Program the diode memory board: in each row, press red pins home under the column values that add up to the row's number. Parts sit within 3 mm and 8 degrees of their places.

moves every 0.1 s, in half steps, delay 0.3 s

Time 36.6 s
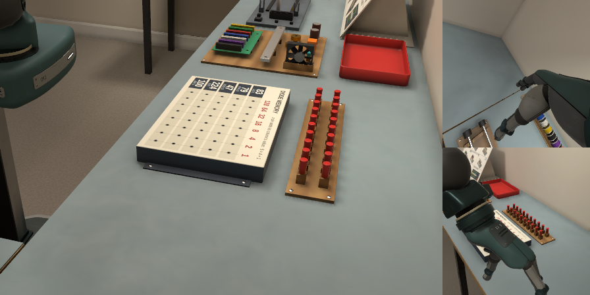C531 R433560352500600500522500402096t515488623i521606624m504606625e404497466

hold
Rm500498500
Ri498500500m500481499
Ri496500500m500456485
Ri495500500m501445462
Rm502459456
Ri498500500m502483469
Rm501496487
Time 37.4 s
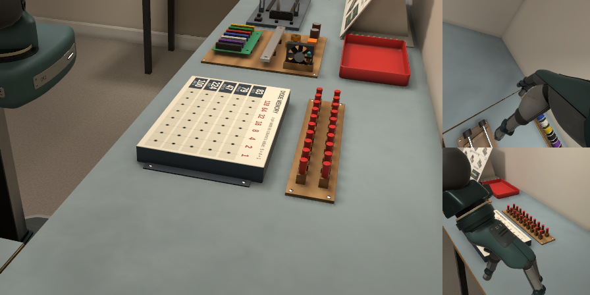C531 R433560352500600500522500402086t515488623i518605624m504572617e404497466

Rm500499494
Rt500501500i499499500m500500496
R509500508500498500500t500511501i499489501m500500497
R523500517500496500500t500514501
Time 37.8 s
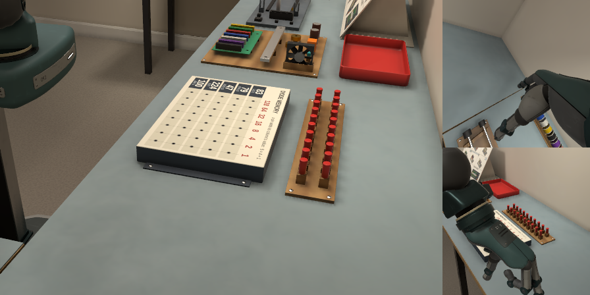C531 R433560352500600500522500402072t515488623i516605624m506544578e404497466

R543500533500492500500t500515501i500486501
R558502546500486500500t500513500i501487500
R572504559500484500500t500513500i501487500
R583508565500482500500t500513500i500488500
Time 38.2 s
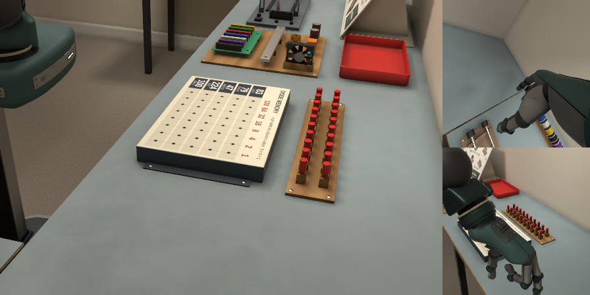C531 R436560355500600500524500403055t515500624i515595625m506544575e404497467

R589512568500480500500t500512500i500488500
R593514569500478500500t500510500i500488500
R593516569502478500500t500509500i500488500
R591518568502480500500t500509500i500490500
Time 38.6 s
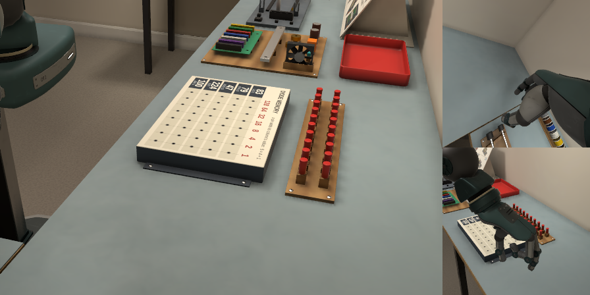C531 R451561367500600500535500406031t515515624i515578625m506544575e406494473

R590522570500480498500t500508500i500495500
R590526570500478498500t500504500i500497500
R588528570500478500500t500500499
R589530568500478500500t500505498i500493498m500500499
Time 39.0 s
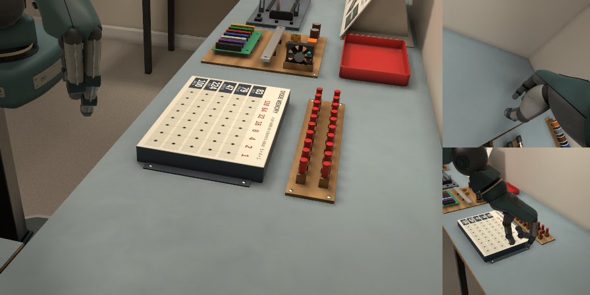C531 R469564380500600500549500413013t515526625i516565626m506544575e409493478

R589532568500480500500t500501500i500499500
R589536568502480500500t500505499i500495498m500500499
R587538567500480500500t501509498i502492497m500500497
R585538565500480498500t500499501i500503501m500500501
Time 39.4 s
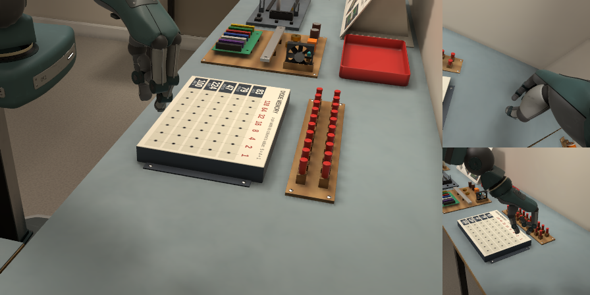C531 R486570394500600499562500422006t515531623i516560625m506544574e412493481

R578536562500482498500i499506502
R569534554500484500500m500500502
R558530548500486500500
R549526540500490500500
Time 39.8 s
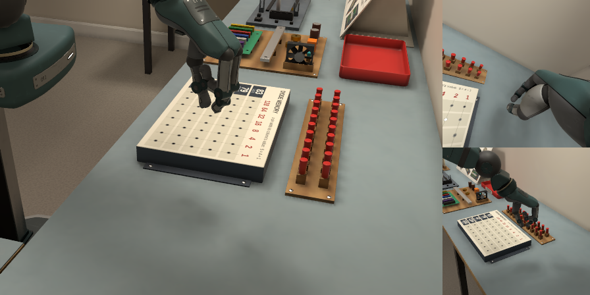C531 R503578407500600500573500432002t516534623i516558624m506543573e419494481

R537520529500492498500
R525514521
R514508513500496500500
R507504507
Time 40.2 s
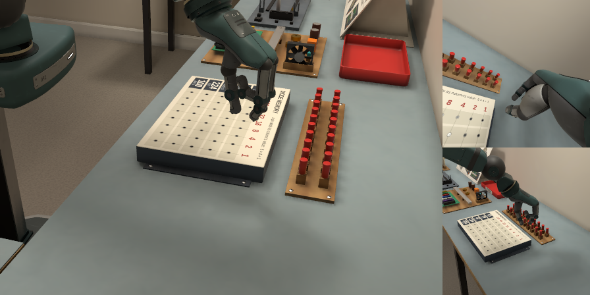C531 R515584416500600500579500439007t515531625i516562625m506544574e425497480

hold
hold
R504500499
R519502496
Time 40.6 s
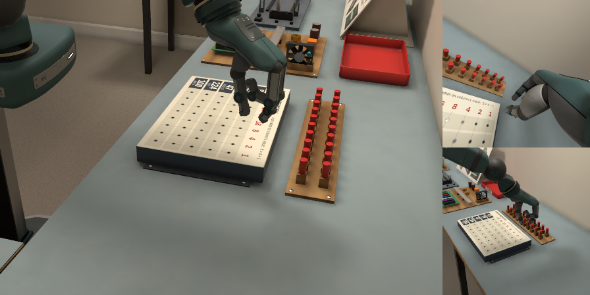C531 R517586418500600500581500441007t515531625i516562625m506544574e427498480

R540504493500498500500
R565512490500494500500
R580522487500494500500
R572542487500494500500
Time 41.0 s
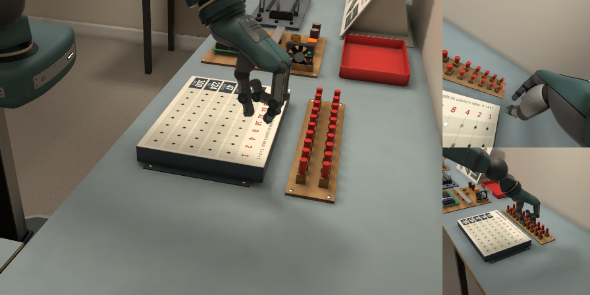C531 R520586417500600500581500441007t515531625i516562625m506544574e428498480

R553556490
R529560495
R511554498
R500540500
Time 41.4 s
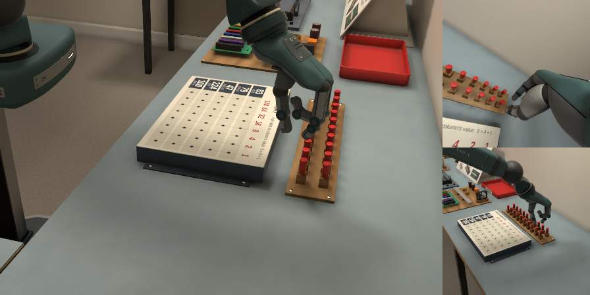C531 R534592415499600500583501444007t515531625i516562625m506544574e439506474

R500526502
R500514502
R500506500
hold
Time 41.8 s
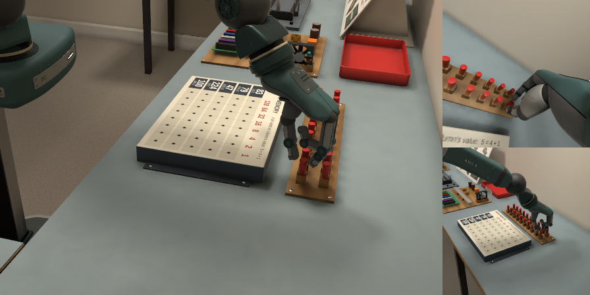C531 R536602414500600500583500444007t515531625i516562625m506544574e444511471

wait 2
Rt500506500i500496500
hold
R498500500t500506500i501495500
Rt500506500i501495500
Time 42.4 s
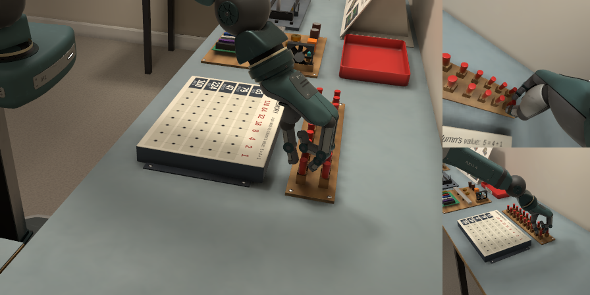C531 R537604414500600500583500444007t515531625i516562625m506544574e445512471

Rt500504499i500496499
Rt501510496i501491496m500500497
Rt501515494i502485494
Rt502516494m500500497
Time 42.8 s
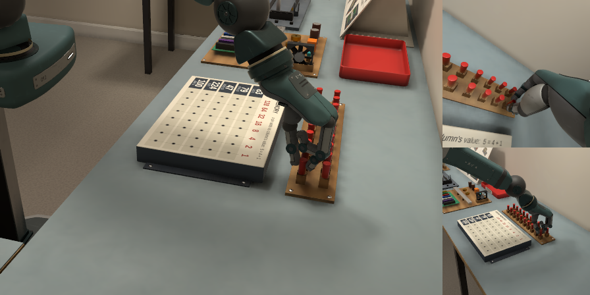C531 R536603414500600500583500444000t515536625i516558626m506544574e445512471

Ri503485494m500500497
Rm500500497
R500488500m500500497
R498466500m500500497
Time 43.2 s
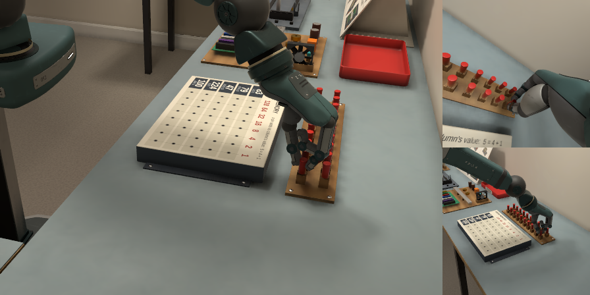C531 R536604414500600500583500444000t515538624i516558625m506544571e445512471

R476452508
R439458519500502500500m500500497
R409470527500506500500
R394486533500506500500m500500497
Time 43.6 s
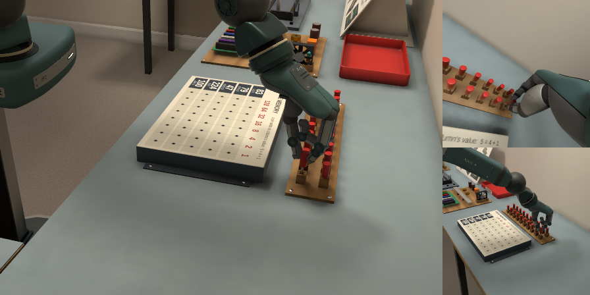C531 R536599414500600500583500444000t515537624i517557625m506544567e444511472

R390498534500506500500
R392502532502508502500
R403502528502508502500m500501499
R416504525502506502500
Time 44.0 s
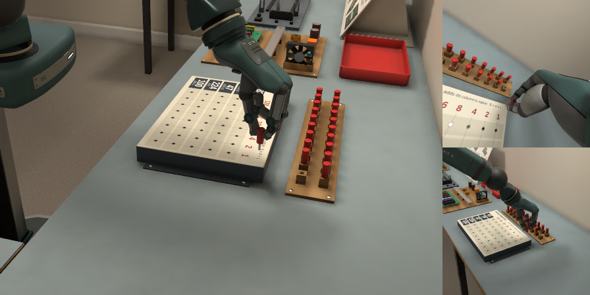C531 R517594420501600499581499442000t515537624i517557625m506544564e431500478

R440510517500504502500
R464514509
R481514503500502500500
R492510500502502500500
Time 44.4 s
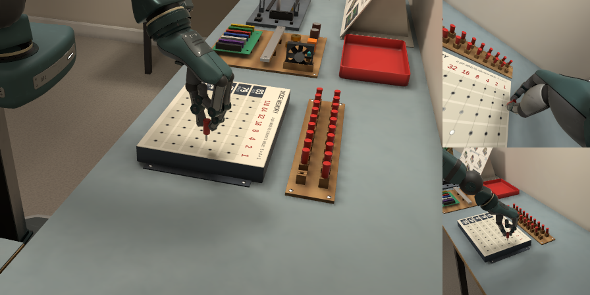C531 R498595426500600500578500438000t515537624i517557625m506545563e418493486

hold
hold
hold
R498502502
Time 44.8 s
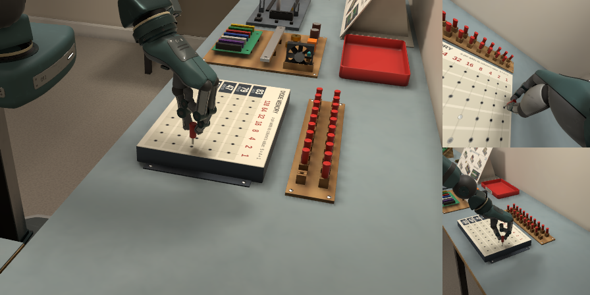C531 R495597427500600500577500437000t515537624i517557625m506545563e415492487

R496506501
R496512501
R498516500t503515495
R500514502
R500510502
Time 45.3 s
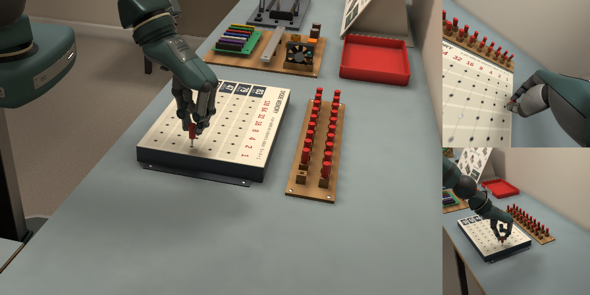C531 R495598427500600500577500437000t515537624i517557625m506545563e415492487

hold
hold
hold
R500506502t504522491i503480491
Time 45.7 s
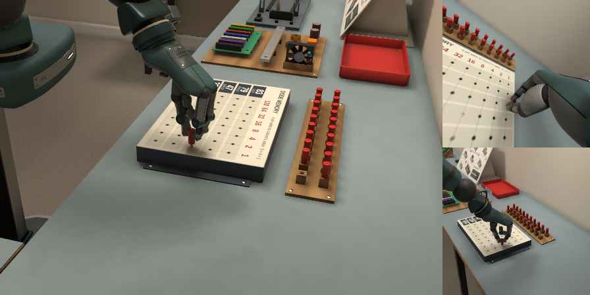C531 R494600428500600500577500437000t516537624i517557625m506545563e417492486

R500512502t504524490i503478490
R500518500
R498520500
R498516500
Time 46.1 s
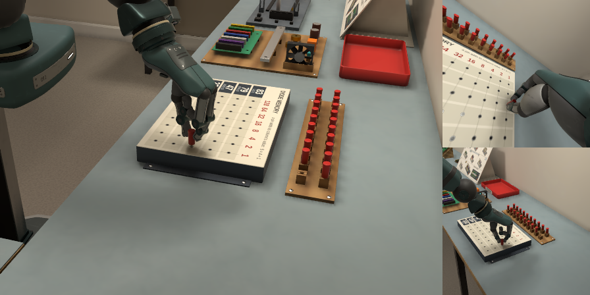C531 R494601428500600500577500437000t516537624i516557625m506545563e417492486

hold
R500512500
hold
Rt503518493i502483493
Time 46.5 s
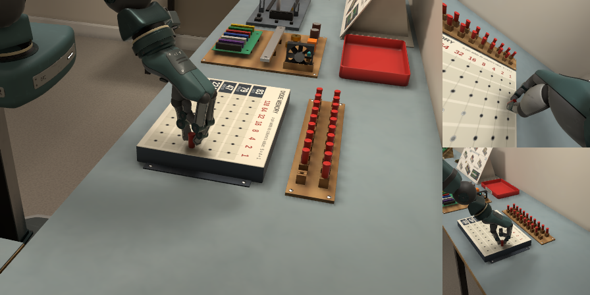C531 R494602428500600500577500437000t516538624i517557625m506545563e418493486

R500508500t501506498i501494498
R500506500t500499500i500501500
R500502500t500497500i500503500
R500496500
R500482498
R505470497
R528466491500498500500t500499500i500499500m500500501
R554468484500494500500
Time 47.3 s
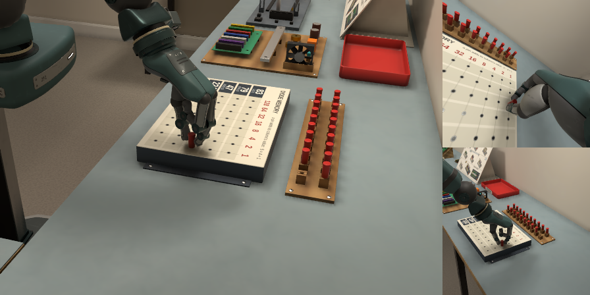C531 R494602428500600500577500437003t516535624i517560625m506545563e417493486

R580482475500492500500t500499500i499500500m500498503
R595492471500492500500t499499500i499501500m500499503
R601500470500494500500m500499507
R601500470500494498500m500500506
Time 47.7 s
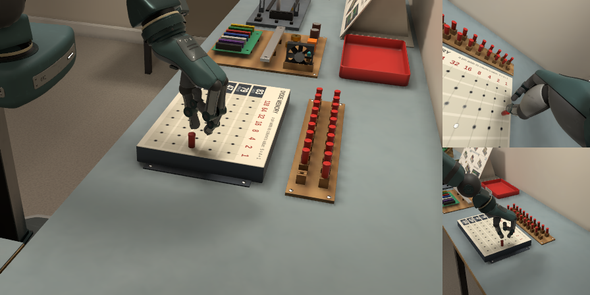C531 R500596426500600500578500438004t516534624i517560625m506545564e418493486

R603500471498494498500i500501500m500500505
R603502471498494498500
R595506471498494498500m500500502
R586512476m500500502
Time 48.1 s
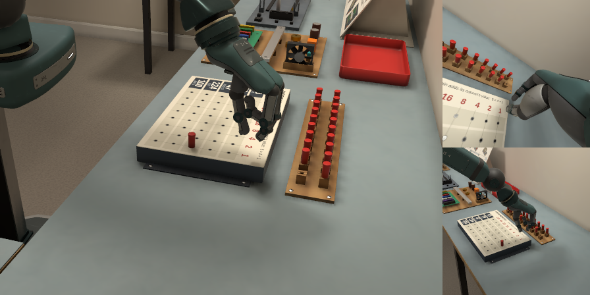C531 R520595420499600501581501442004t515533624i516561625m507543570e431500478

R562526483500498498500
R537536489
R515534495
R504526499498498500500
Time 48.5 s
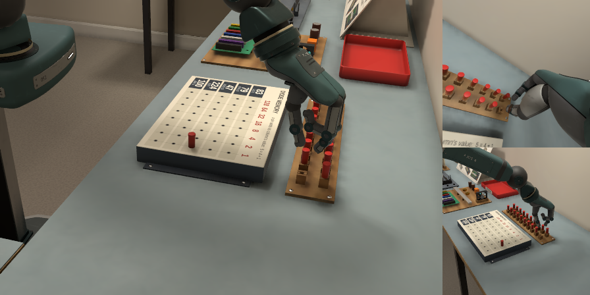C531 R540596414500600500584501445005t515533624i516562625m507543573e445512471

R500516500
R500508500
hold
hold
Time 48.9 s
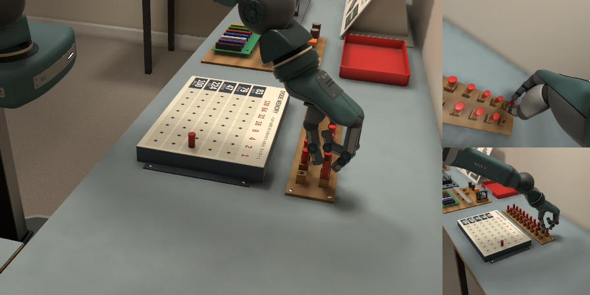C531 R545603412500600500584500446005t515533624i516562625m507543574e449517469

hold
Rt500504500i500496500
hold
Rt500504500i500496500
Rt500501500i500499500
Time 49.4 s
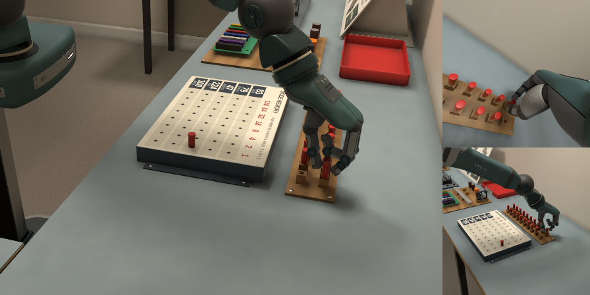C531 R545604412500600500584500446005t515533624i516561625m507543574e450518469

Rt500506498i501494498m500500499
Rt501512496i502488496m500500497
Rt501515494i502486494
Rm500500497
R498486502t501514495i502486495m500500497
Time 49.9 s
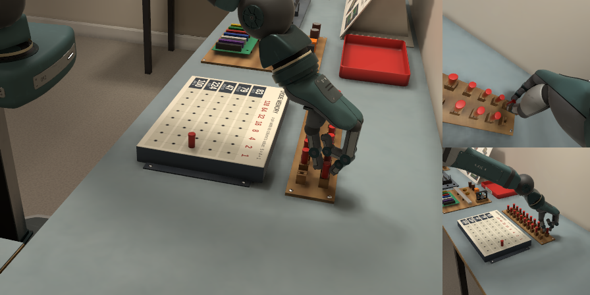C531 R545604412500600500584500446000t515536624i516559625m507543574e450518469

R496464501m500500497
R474452507500502500500m500500497
R437458519500504500500m500500497
R407472529500506500500
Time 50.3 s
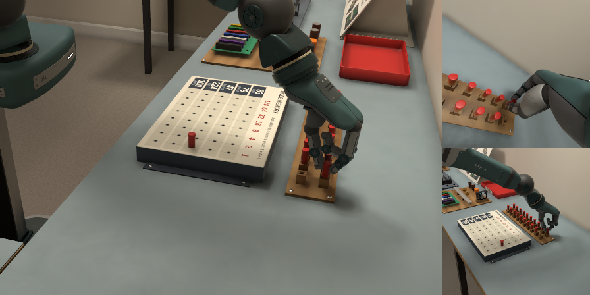C531 R545603412500600500584500446000t515537624i516558625m507544570e449517469

R392486534500506500500m500500497
R390498534502506502500
R390500532502506502500
R399502530500506502500m500501498
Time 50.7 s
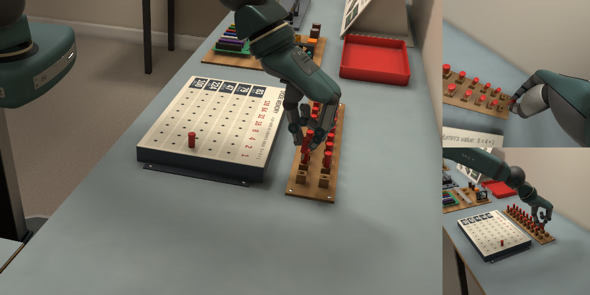C531 R534595416500600500583499444000t515537624i516558625m507544566e440507474

R414506526500506500500
R437510519
R464514509502504502500
R481514503
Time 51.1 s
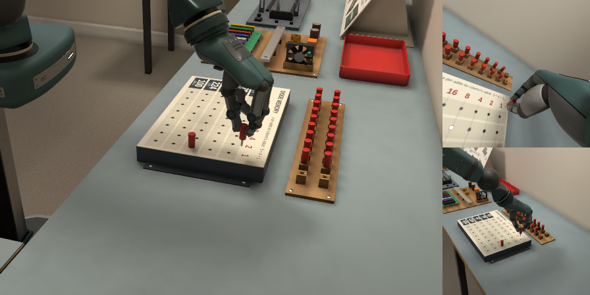C531 R511594423500600500580499441000t515537624i516558625m507544564e425496482

R492510500
R498504500
hold
hold
